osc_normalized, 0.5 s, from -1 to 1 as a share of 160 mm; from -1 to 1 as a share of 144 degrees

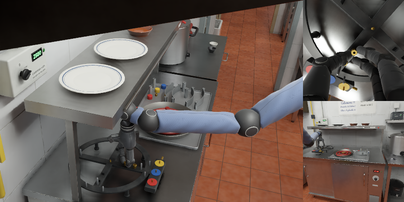R 1000 -393 75, -2 -1 -100, 9 -100 0, 4, tips 0 -15 177, 15 16 178, -15 7 177. Base. Camera 1214 727 1070, -23 -83 -51, -97 23 5

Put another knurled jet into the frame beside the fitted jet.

[0.000, 0.000, 0.000, 0.000, 0.000, 0.000, 0.74, 0.000, -0.069, 0.007, 0.000, 0.084, 0.012, 0.000, 0.076, 0.006, 0.000, 0.000, 0.000]
